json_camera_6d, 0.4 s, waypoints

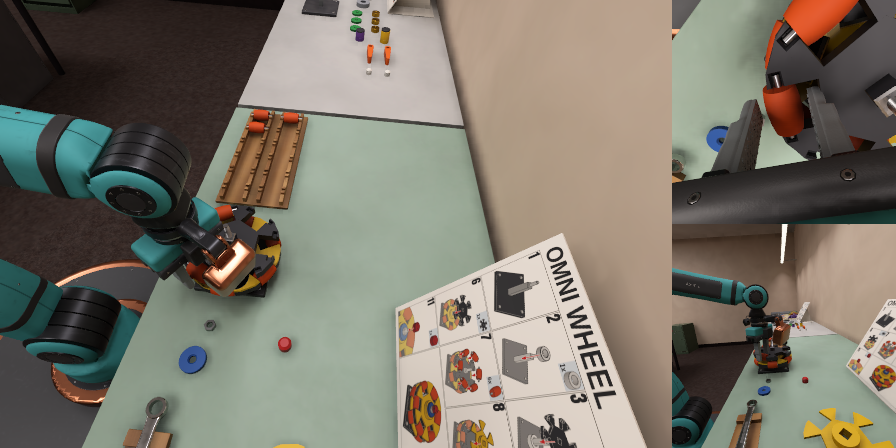R -225 76 559, -5 60 80, 57 -64 52, 38. Camera 581, 5 -60 -80
{"arm": {"position": [-0.225, 0.076, 0.559], "rotation": [-0.818, -0.483, 0.313, 0.573, -0.636, 0.516], "gripper": 0.038}}

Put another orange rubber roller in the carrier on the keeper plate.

{"arm": {"position": [-0.225, 0.073, 0.555], "rotation": [-0.814, -0.488, 0.317, 0.579, -0.633, 0.514], "gripper": 0.041}}
